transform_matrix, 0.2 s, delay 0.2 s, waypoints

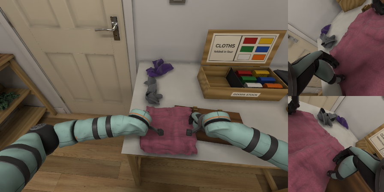R 491 -178 18, 0 0 -100, 100 6 0, 30, tips 13 18 104, 18 60 105, 3 60 105. L 487 37 13, 0 0 -100, -100 2 0, 30, tips 13 -18 104, 18 -61 105, 4 -61 105. Base. Head 5 38. Camera 158 7 564, 68 7 -73, 9 -100 -1
right matrix: -0.059 0.998 -0.004 0.491 0.998 0.059 0.002 -0.178 0.002 -0.004 -1.000 0.018; gripper: 0.030; thumb: 0.013 0.018 0.104; index: 0.018 0.060 0.105; middle: 0.003 0.060 0.105
left matrix: -0.017 -1.000 0.003 0.487 -1.000 0.017 -0.001 0.037 0.001 -0.003 -1.000 0.013; gripper: 0.030; thumb: 0.013 -0.018 0.104; index: 0.018 -0.061 0.105; middle: 0.004 -0.061 0.105
base: 0.000 0.000 0.000
head: 0.088 0.664

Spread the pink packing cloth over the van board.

right matrix: -0.060 0.998 -0.006 0.491 0.998 0.060 0.002 -0.177 0.002 -0.005 -1.000 0.016; gripper: 0.020; thumb: 0.013 0.023 0.104; index: 0.018 0.055 0.105; middle: 0.003 0.056 0.105
left matrix: -0.018 -1.000 0.003 0.486 -1.000 0.018 -0.001 0.036 0.001 -0.003 -1.000 0.010; gripper: 0.019; thumb: 0.013 -0.023 0.104; index: 0.018 -0.056 0.105; middle: 0.004 -0.056 0.105
head: 0.092 0.658
